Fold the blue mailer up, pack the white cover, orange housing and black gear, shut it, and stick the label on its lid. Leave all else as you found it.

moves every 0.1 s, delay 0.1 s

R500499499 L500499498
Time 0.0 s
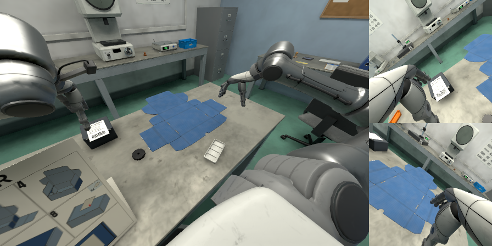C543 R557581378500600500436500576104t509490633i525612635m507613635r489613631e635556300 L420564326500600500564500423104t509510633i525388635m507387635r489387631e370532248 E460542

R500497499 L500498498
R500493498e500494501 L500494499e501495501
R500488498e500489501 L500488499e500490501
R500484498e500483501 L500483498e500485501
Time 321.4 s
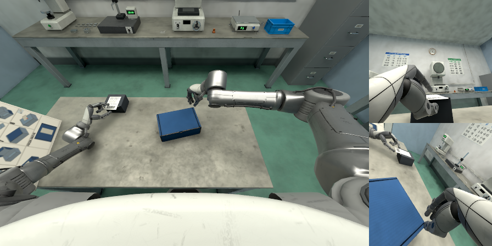C557 R513633371500600500436500577011t516537634i526564636m507564635r489543572e611577315 L381649375565539565515577438018t515473634i517426636m507453581r489457572e365605256 E500556

hold
hold
Lt501497500i500504500
Lt501495500i500505500
Li500505500
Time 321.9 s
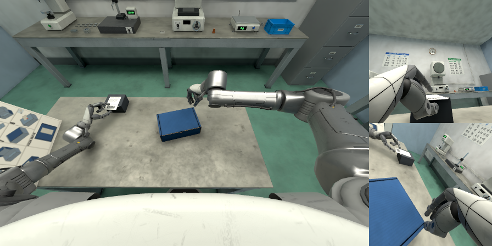C557 R513633371500600500436500577011t516537634i526564636m507564635r489543572e611577315 L381649375565539565515577438017t515473634i517426636m507453581r489457572e365605256 E500556

Lt501496500i500505500
Lt500497500i500505500
Lt500497500i500506500
Lt501496500i501506500
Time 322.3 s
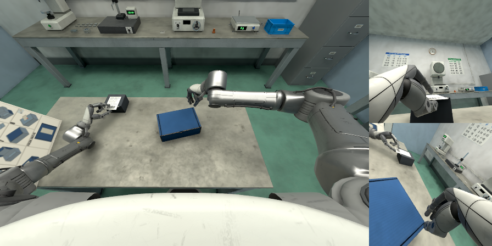C557 R513633371500600500436500577011t516537634i526564636m507564635r489543572e611577315 L381649375565539565515577438009t516468634i517432636m507453581r489457572e365605256 E500556

Lt501496500i501506500
Lt501496500i501506500
Lt501496500i501506500
Lt500496500i500505499
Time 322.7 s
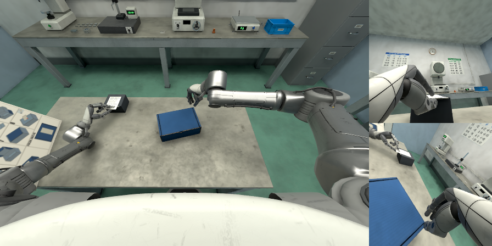C557 R513633371500600500436500577011t516537634i526564636m507564635r489543572e611577315 L381649375565539565515577438000t516463634i518440636m507453581r489457572e365605256 E500556

Lt500496500
Lt500499500
Lt500495498i501506498m500500499r500500499
Lt501490496i502512496m500500496r500500497
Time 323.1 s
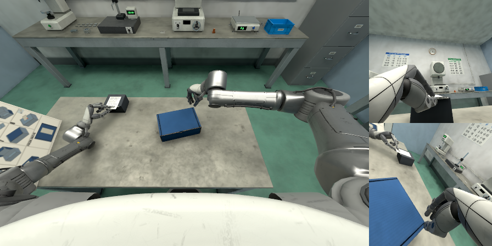C557 R513633371500600500436500577011t516537634i526564636m507564635r489543572e611577315 L381649375565539565515577438000t517460635i518443636m507453581r489457572e365605256 E500556

Lt501487495i503515494
Lt501488496m500500496r500500497
Lt500488496m500500497r500500497
Lt501488496i501513495m500500497r500500497e499497505
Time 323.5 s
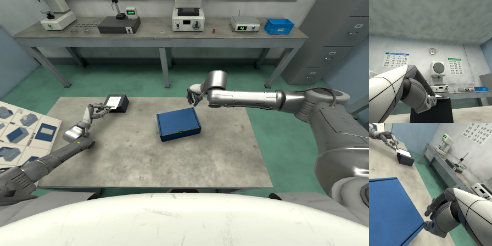C557 R513633371500600500436500577011t516537634i526564636m507564635r489543572e611577315 L381649375565539565515577439000t517459634i519446635m507453577r489457569e365605256 E500556

Lt501488496m500500497r500500497e496491509
Lt501488496m500500497r500499497e494487511
Lt501488496m500500497r500499497e493485512
L501496499t501488496m500500497r500499497e493486510
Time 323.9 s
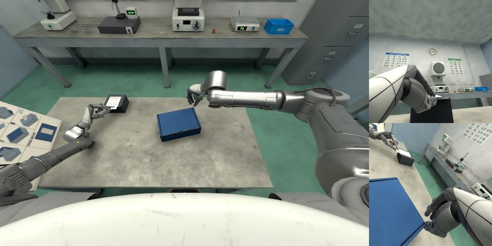C557 R513633371500600500436500577011t516537634i526564636m507564635r489543572e611577315 L381649375565538565516578439000t517459634i518446635m507453573r489456565e364602258 E500556

L501490498t501487495m500500497r500499497e493487503
L501483497t501487495i502512495m500499497
L501481496t501488496r500499498
L501480497t500491497i502510496r500498499
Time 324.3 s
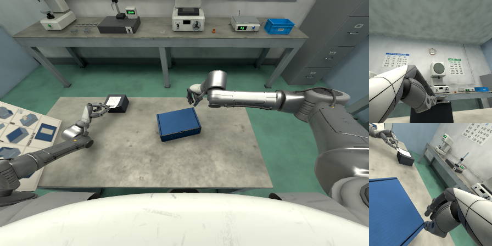C557 R513633371500600500436500577011t516537634i526564636m507564635r489543572e611577314 L381646374565539565515577439000t517458633i518447635m507453569r489455561e360595259 E500556

L501480498t500495499i501506498m500499499
L501476499t500496499
L501463500t500495499i501506498m500500501
L507456499t500496499i501504499r500501501
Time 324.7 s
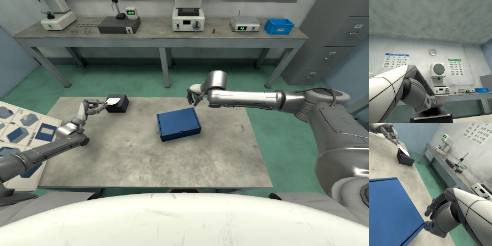C557 R513633371500600500436500577011t516537634i526564636m507564635r489543572e611577315 L381637374565539565515577438000t517458634i518446635m507451567r489453560e356590256 E500556

L521461496501499500500t500495498i501506498
L535474493501498500500t500493498i501508497e495494487
L545487491500498500500t500495498i501506498
L550495490500497500500t500493497i501507497
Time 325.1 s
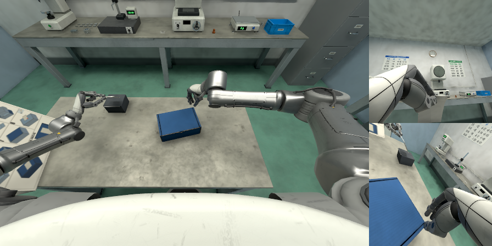C557 R513633371500600500436500577011t516537634i526564636m507564635r489543572e611577315 L389622373564539566516578439000t517459634i518446635m507452569r489454561e352582250 E500556

L551499490500497500500t500491497i501509497m500500499r500500499e511530486
L551499489500497500500t500490497i501510496e513531488
L552498489500497500500t500489496i502511495e514529493
L552498489500497500500t500488496i502512495e510519502
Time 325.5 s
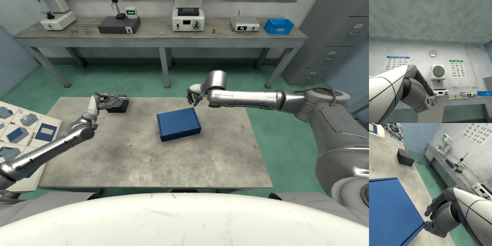C557 R513633371500600500436500577011t516537634i526564636m507564635r489543572e611577315 L410621370561539569520577440000t517458633i518446635m507452568r489454560e356593243 E500556

L551497489500497501500t500488496r500499500
L551498490500498501500t500488496
L551499490500498501500t500489496
L551499490500497500500t500489496i502513495
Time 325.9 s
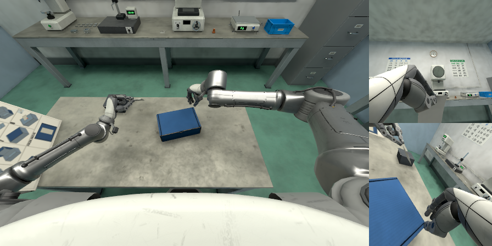C557 R513633371500600500436500577011t516537634i526564636m507564635r489543572e611577315 L432621366557539572523577441000t517458633i518446635m507452568r489453560e359599246 E500556

L551498489500497500500t500489496
L551498489500498500500t500489496
L551499489500498500500t500488496
L551499490500497500500t500488496
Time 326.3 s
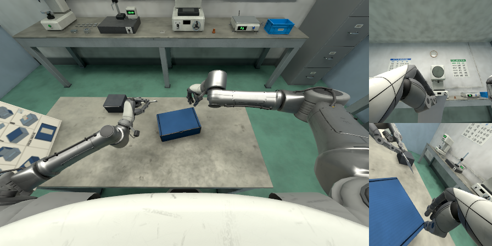C557 R513633371500600500436500577011t516537634i526564636m507564635r489543572e610577315 L453620362554538575526578442000t517458633i518447635m507452568r489453560e366607254 E500556

L551498490500497501500t500488496
L550499489500497501500t500488496
L551499489500498500500t500488496
L549501490500498500500t500488496
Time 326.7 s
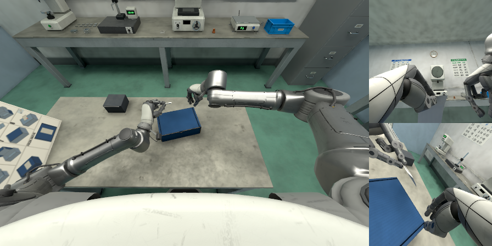C557 R513633371500600500436500577011t516537634i526564636m507564635r489543572e610577315 L475621357549539578528578444000t517458633i518447635m507452568r489453560e379619261 E500556

L543507491500498500500t500488496
L533510492500498500500t500488496
L517506495t500488496
Lt500488496
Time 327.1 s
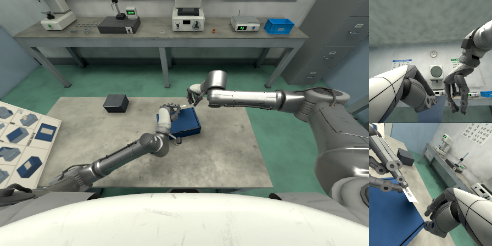C557 R513633371500600500436500577011t516537634i526564636m507564635r489543572e610577315 L492623354547539579530578444000t517458634i518447635m507452568r489453560e396630264 E500556

L499500499t500488496
Lt500488496
Lt500488496
Lt500488496
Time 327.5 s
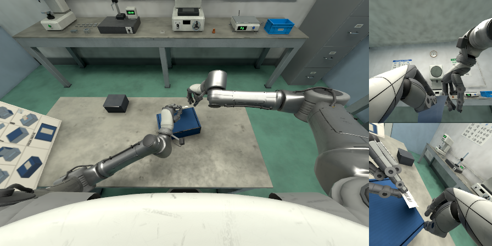C557 R513633371500600500436500577011t516537634i526564636m507564635r489543572e610577315 L494624354547539580530578445000t517458634i518447635m507452568r489453560e397631264 E500556

L499500499t500488496
L498500499t500488496
Lt500488495
Lt500488495
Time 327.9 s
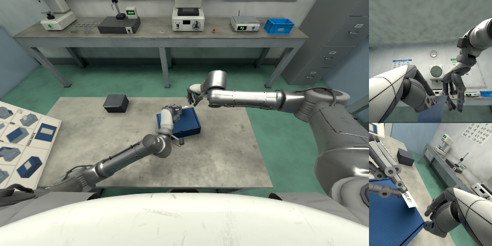C557 R513633371500600500436500577011t516537634i526564636m507564635r489543572e610577315 L494624354547539579530578444000t517458634i518447635m507452568r489453560e397631263 E500556

Lt500488496
Lt500488496i502512495
L501503494t500488496
L503508488t500488496
L504512488t500488495
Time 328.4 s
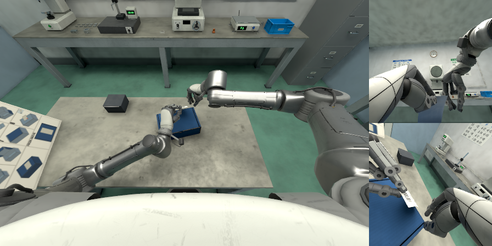C557 R513633371500600500436500577011t516537634i526564636m507564635r489543572e610577315 L494625353547539579530578444000t517458633i518447635m507452568r489453560e397631262 E500556

L502515491t500488496
L502515491t499488496
L503514488t499488496
L503514488t499488496
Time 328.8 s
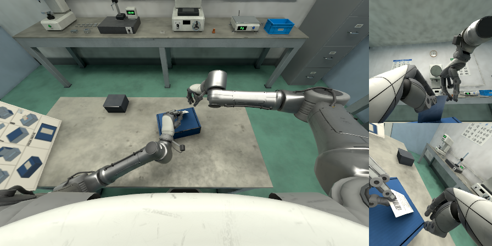C557 R513633371500600500436500577011t516537634i526564636m507564635r489543572e610577315 L495631349547539580530578445000t517458633i518447635m507452568r489453560e398633257 E500556

R499499499 L503514489t499488496
R486501494500505500500 L503515489t499488496
R469505488501510500500 L502515490t499488495
R458507485501513500500 L501516492t499488495
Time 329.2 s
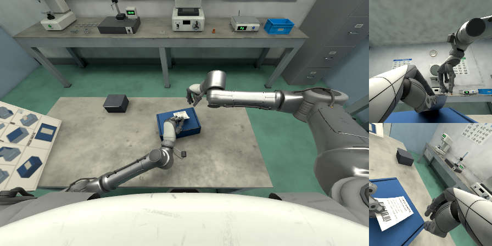C557 R511633370500600500439500579011t516537634i526564636m507564635r489543572e608578316 L497637344547539579530578445000t517458633i518446635m507452568r489453560e400636252 E500556

R457508485500513500500 L501516492t499488495
R469516486500510499500 L501511494t499488496
R483526489501506499500 Lt499488496
R494525494e491516495 Lt499488496
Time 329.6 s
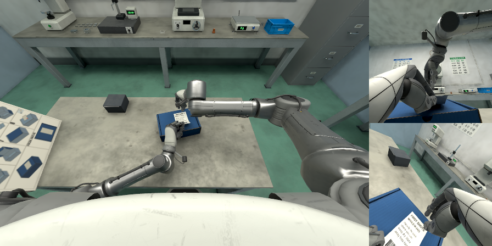C557 R495638364500600500453501588011t516537634i526564636m507564635r489543572e593589318 L498644342547538580530578445000t517458633i518447635m507452568r489453560e402637248 E500556

R499518497e497509496 Lt499488496
R501512498e499506497 Lt499488496
R500509498e499505497 Lt499488496
R500508498 Lt499488496
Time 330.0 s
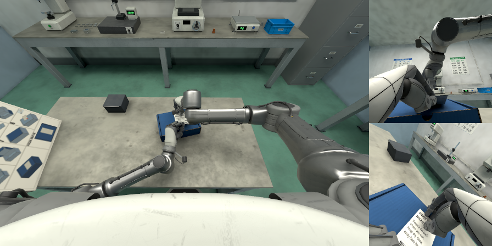C557 R493647363500600501455500589010t516537634i526563635m507564635r489543572e590594317 L497644341547539580530578445000t517458633i518447635m507452568r489453560e402637248 E500556

R501508498 Lt499488496
Lt499488496
Ri500503500 Lt499488495
Lt499490496i502510496
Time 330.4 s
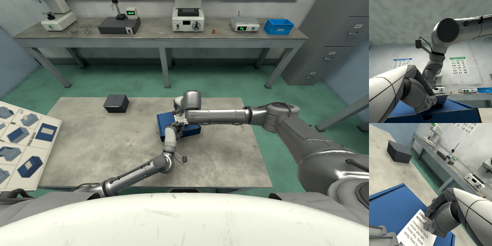C556 R493647364500600501455499589010t516537634i525562635m507564635r489543572e590595317 L497644342547539580530578445000t517458633i518447635m507452568r489453560e402637249 E500556

Rt500501501i500503501 L499498501t500496499i501504499
Rt500503499i500501500m500498499r500500499 L499496502t500500501i500499500
Rt501511497i499496499m500494498r500500497 L498496503t500501500
Rt502518493i499492497m500490496 L498496502i500499500
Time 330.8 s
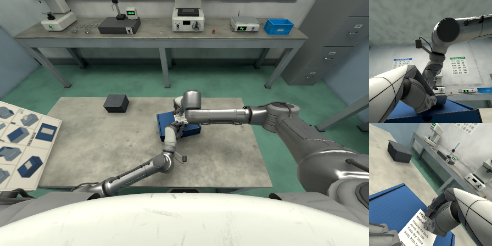C556 R493647364500600501455499589010t516538634i525563635m507565635r489543572e590595317 L497643342547539580530578445000t517459634i519446635m507452568r489453560e402637249 E500556

Rt502519494r500500497 L500497499t500500499
Rt500509496m500494497r500500497 L502498493t500500499i499495500
Rt498489503i501507503m500504502r500500502 L503498488t500504499i498485501m500501502r500501502
Rm500506503 L504497485t499506499i497480501m500501506r500503506
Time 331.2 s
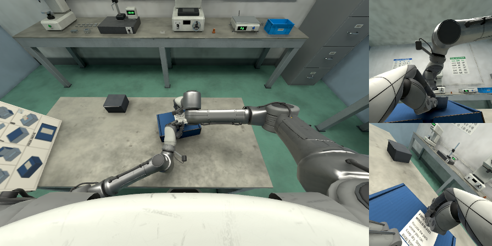C557 R493648364500600501455499589000t518548631i525558632m507560633r489543568e590595316 L497643342547539579530577444000t516464634i519448634m507452568r489453560e402637248 E500556

Rt498490504m500506503 L501491478t499506499i498487500m500502508r500503507
Rt498491503i501506503 L495485471i499495499m500502505r500502507
Ri501504502m500502501r500500501 L485480471m499500506r500501505
Rt500502500i500500501 L474477476t501494499i500501500m499499504
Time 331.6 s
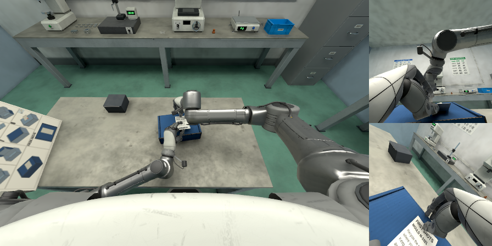C556 R492647363500600500455500589015t516533635i526564636m507564635r489543571e590595317 L496640334546539580530578445018t514477635i516431636m507454575r489456567e400637243 E500556

Rt501504500i500498499m500499500 L467477481t501493499m500499504r500500502
Rm500499500 L466479484t501495499
Rt501504500 L473484489
Rt501505500 L482489493t500498500
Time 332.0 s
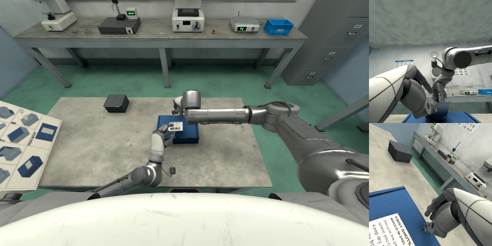C556 R493647364500600500455500589014t516534635i526563636m507564636r489543572e590594318 L484631326547539579530578444011t515470633i516432636m507453580r489457571e386629237 E500556

L487491495
Rt501505499 L493491495500500499500t500500501e502501474
L493492495e533515426
L488494495t500501501e546516414
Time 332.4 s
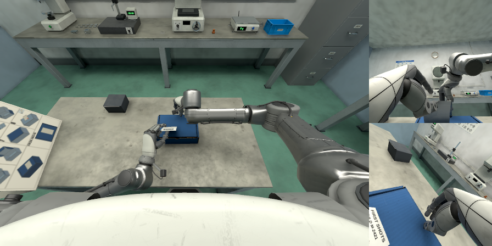C556 R493647364501600500455500589010t516537635i526563635m507564636r489543572e590594318 L478627323547539579530578444010t516468633i516432636m507453580r489457571e381626230 E500556

L489498496e528506450
L496500499501499500500
Lt500501500
hold
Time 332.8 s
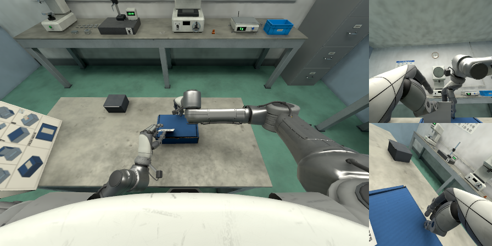C556 R493647364501600500455500589009t516538634i526563635m507564636r489543572e590595318 L474625322547539579530577444011t515469634i516432636m507453580r489457571e393630208 E500556

L499500500500500500500
hold
hold
R500508497t500502499i500501500m500501499 Lt500502500i500498500
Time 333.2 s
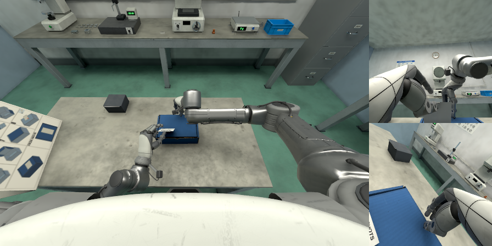C556 R493647364501600500455500589010t516537634i526563635m507564636r489543572e590594318 L474625322547539580530577444011t515470634i516432636m507453580r489457571e393630208 E500556

R501508495t500498499i500504500m500504500 Lt499506500i500494500
R501508493t499493499i500508500m500508500 Lt498511500i500491500
R501507492t498486500i500510500m500510500 Lt498515499i500489500
R500506492t497479501i500511500m500511500 Lt498513499
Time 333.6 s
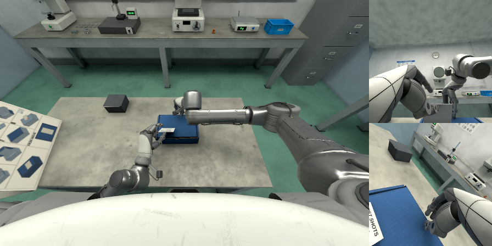C556 R494647363501600500455500589011t517540632i526567635m507567635r489543572e591595317 L474625322547539580530577444019t514476634i517427636m507453580r489457571e393630207 E500556

R501505492t495472502i500511500m500511500 Lt499510499
R503505492t495468501i500511500m500511500
R504505492t495466500i500511500m500511500 Lt500502500
R504505492t495466498i500511500m500511500 Lt500499500
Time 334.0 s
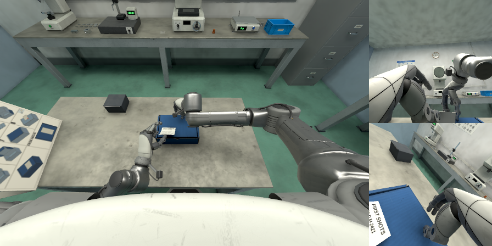C556 R494648360500600500455500589041t514524632i526581635m507581635r489543572e592596316 L474625322547539580531577444037t512489633i517419636m507453580r489457571e394630207 E500556

R504505493t495469497i500511500m500511500 Lt501497501
R503505493t496476496i500511500m500511500 Lt501496501
R502502493t498486497i500510500m500510500 L501499499t501496501
R502500493t499495499m500506500 Lt501496500
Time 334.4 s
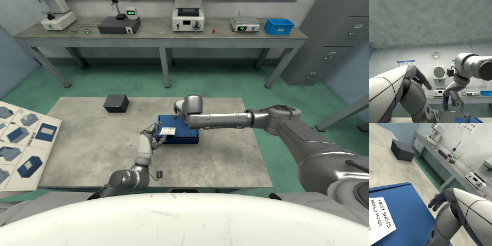C557 R495649358501600500455500589093t509486629i526595635m507595635r489543572e593597314 L474625322547539580531577444035t512487634i517419636m507453580r489457571e394630207 E500556

R502499494t501506503 Lt501496500
R502499494t502515505
R502499495t502518505
R501500497t503518503 Lt500499500
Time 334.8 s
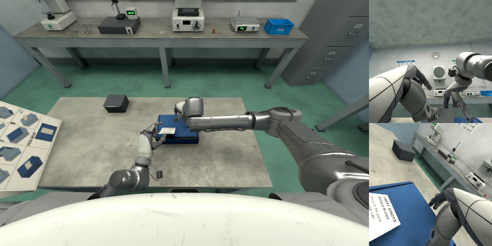C556 R495649355501600500455500589099t508486631i526601635m507601635r489543572e594598313 L474625322547539580531577444030t513483634i517419636m507453580r489457571e394630207 E500556

R500498499t501515503i500495501m500496500r500500499 Lt500499500
R502482500t501511503r500500498e505489505
R508466501501498501500t500508502i500493501m500495500r500500497e512478508
R524466503500492501500t500499499i500502499m500503500r500500501
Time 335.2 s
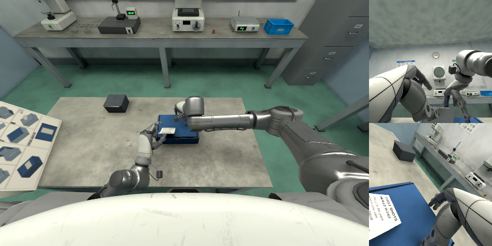C557 R496646355501600500455500589080t511502635i526599636m507598635r489543571e595596314 L474625322547539580531577444029t513482634i517419636m507453580r489457571e394630207 E500556

R539476506500487500500i500504499
R547483508500485500500
R548487508500484500500
R548488509499484500500t500499500 Lt500501500
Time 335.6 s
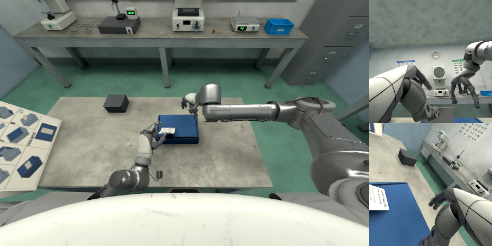C556 R510635357500600501441500581083t511502634i526601635m507601635r489543571e610583312 L474625322547539580530577444029t513482634i517419636m507453580r489457571e394630207 E500556

R548488509499484500500e538457483
R548487508499484500500e533456483
R545487508500486500500e527457484
R528492505500492501500e515473490
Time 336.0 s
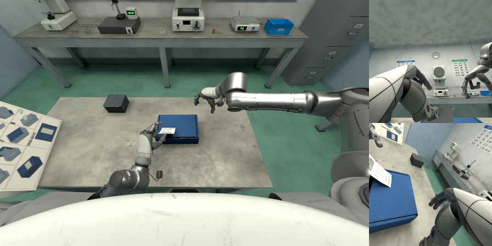C557 R530630361500600501423500564084t510501634i526601635m507601635r489543572e627566305 L474625322547539580530577444030t513482634i517419636m507453580r489457571e393630207 E500556

R510496502e504491497
R501499500
hold
hold
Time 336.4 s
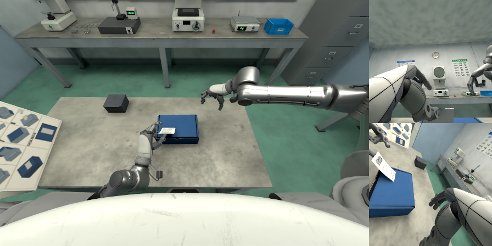C556 R537628363499600501419499558084t510501634i526601635m507601635r489543572e631560302 L474625322547539580530577444030t513482634i517419636m507453580r489457571e393630207 E500556

hold
R500499498500499499500
R499499498
R499499499500500500500
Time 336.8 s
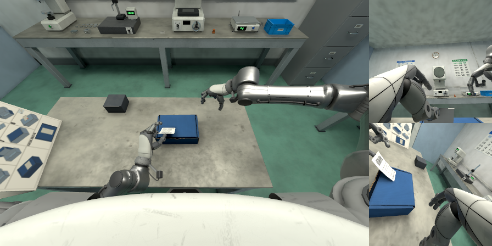C556 R537628363500600501419500558084t510501634i526601635m507601635r489543572e631559302 L474625322547539580530577444030t513482634i517419636m507453580r489457571e393630207 E500556

hold
R500500499
hold
L500500500500503500500
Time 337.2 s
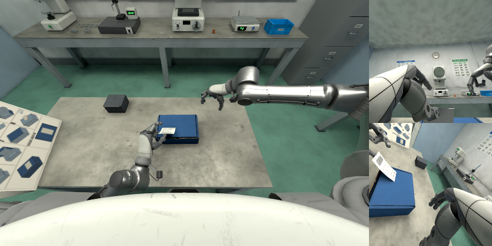C557 R537628362500600500419500558084t510501634i526601635m507601635r489543572e631559302 L474625322547539580530577444030t513482634i517419636m507453580r489457571e394630207 E500556

L499501501499507500500t500501500
L499501503498509500500
R499499499 L499501504499511500500
L499502503499511500500
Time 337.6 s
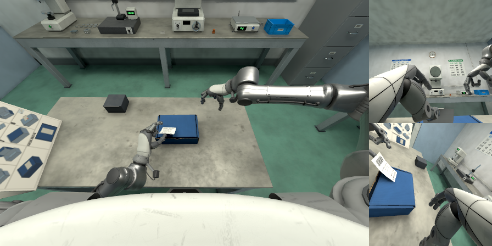C556 R537628363500600500419500558084t510501634i526601635m507601635r489543572e631560302 L475626322553540575526577441031t513483634i517419636m507453580r489457571e387627212 E500556

L500501502498511500500
L500500501499508500500
L500500501500504500500
hold
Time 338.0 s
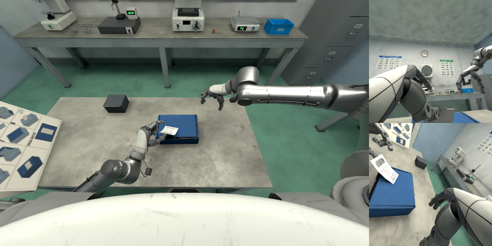C557 R537628362500600500419500558084t510501634i526601635m507601635r489543572e631559302 L475627323563541566517575437031t513483634i517419636m507453580r489457571e378622219 E500556

hold
hold
Rt501503500i500496500m500497500 L505491505500497500500
Rt501507500i500492500m500493500 L510484511500495500500
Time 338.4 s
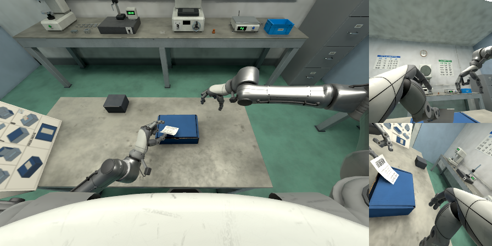C557 R537628362500600500419500558084t510501634i526601635m507601635r489543572e631559302 L475627324564541565516576436031t513483634i517419636m507453580r489457571e378622220 E500556

Rt502510500i500490500m500490500 L516487515500493500500t500499500
Rt502511500i500489500m500489500 L520493517500492500500
Rt502511500i500489500m500489500 L521497518500492500500e532525520
R498499498500501500500t502511500i500489500m500489500 L521498518500492500500e536525517
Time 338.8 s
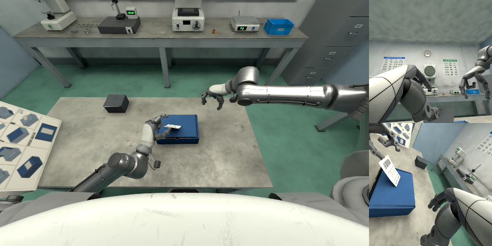C557 R537628362500600500419500558064t512510634i526591635m507591635r489543572e631559302 L481622330558541571523575438030t513483634i517419636m507453580r489457571e384628230 E500556

R489500493499507502500t502510500i500489500m500489500 L521499517500492500500
R479501488499513505500t501509500i500489500m500489500 L519499516500492500500
R474502487499515506500t501509500i500489500m500489500 L512506510500495500500
R473503486499515505500t501509500i500489500m500489500 L504512502
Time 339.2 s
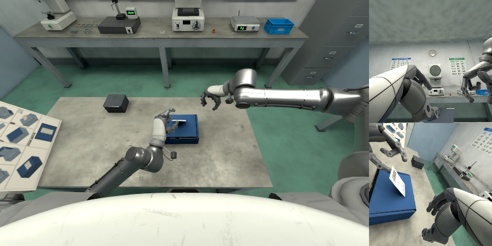C557 R534628361498600499423499564041t514521634i526578635m507579635r489543572e630564302 L489621338550541576529575441030t513482634i517419636m507453580r489457571e399637237 E500556

R472503486499516505500t501509500i500495500m500494500 L499515496
R472502486499516505500t501509501i500495500m500494500 L498515494
R472503487499516505500t500503499i499497499m500497499r500500499 L499515493
R472506487499515505500t501516495i498488497m499489496r500500497 L500515492
